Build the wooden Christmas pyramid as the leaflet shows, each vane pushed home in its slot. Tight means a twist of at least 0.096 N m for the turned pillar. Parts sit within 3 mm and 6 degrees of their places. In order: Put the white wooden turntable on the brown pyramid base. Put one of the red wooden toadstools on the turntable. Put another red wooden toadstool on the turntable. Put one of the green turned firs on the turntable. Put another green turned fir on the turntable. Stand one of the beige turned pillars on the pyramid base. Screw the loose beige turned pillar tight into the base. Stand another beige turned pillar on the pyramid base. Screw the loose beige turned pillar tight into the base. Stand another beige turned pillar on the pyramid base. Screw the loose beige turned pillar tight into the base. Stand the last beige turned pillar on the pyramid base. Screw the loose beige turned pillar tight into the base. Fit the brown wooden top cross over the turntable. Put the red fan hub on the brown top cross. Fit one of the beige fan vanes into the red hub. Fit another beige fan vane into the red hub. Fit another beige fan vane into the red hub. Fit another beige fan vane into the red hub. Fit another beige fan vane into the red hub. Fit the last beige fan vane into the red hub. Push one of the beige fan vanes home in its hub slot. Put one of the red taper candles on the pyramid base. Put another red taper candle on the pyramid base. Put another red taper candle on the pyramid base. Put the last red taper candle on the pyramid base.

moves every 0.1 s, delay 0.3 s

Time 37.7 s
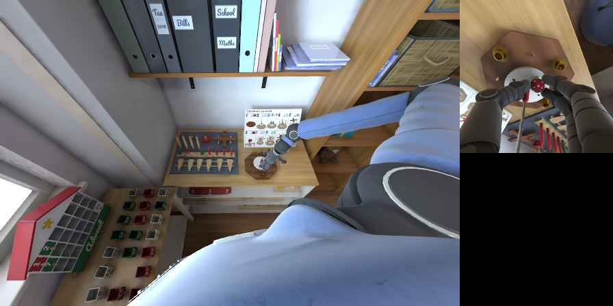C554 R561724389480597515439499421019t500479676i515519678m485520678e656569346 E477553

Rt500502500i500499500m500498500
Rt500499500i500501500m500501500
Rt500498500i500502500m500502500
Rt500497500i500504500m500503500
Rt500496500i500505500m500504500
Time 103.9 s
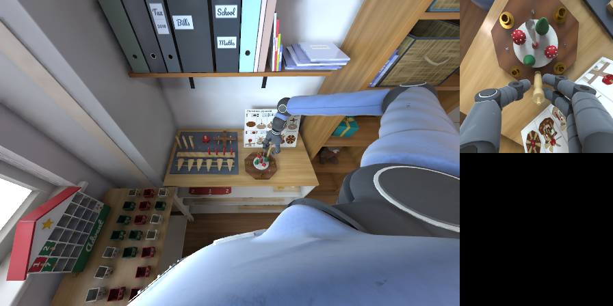C554 R572714412499600499433500574021t500478676i515521678m485521678e646576354 E477553

R500498501500450500500
R500499500500450500500e496494505
R499499499500450500500
R498497500500451500500
R499498500500451500500
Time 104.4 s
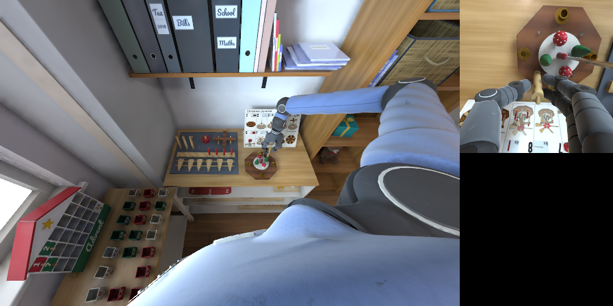C554 R572714412500600499400500492021t500478676i515521678m485521678e645573356 E477553

R499498500500450500500
R499498499500450500500e496496504
R498498499500451500500
R498498499500451500500e497493504
R498499498500450500500
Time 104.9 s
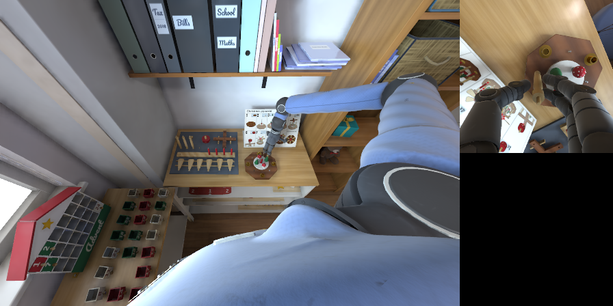C554 R572714413501600500445500417021t500478676i515521678m485521678e644571358 E477553

R498498499500450500500
R498498498500450500500
R498498498500450500500e497495503
R499498498500451500500
R499498498500451500500e496494504
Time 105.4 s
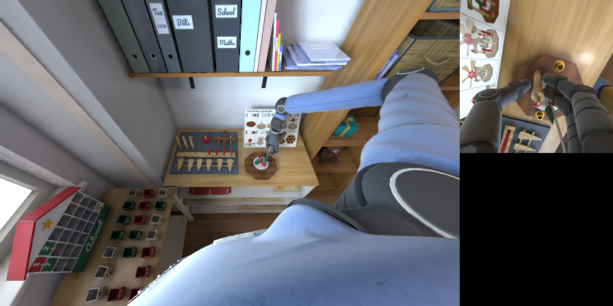C554 R571714413501600500532500405021t500478676i515521678m485521678e642567359 E477553

R499498498500450501500t500505500i500496500m500495500
R499498498499450500500
R500499497500453500500i500496500m500495500e496494504
R499498498500469500500t500505500i500495500m500495500
R500498498500488500500t500505500m500495500
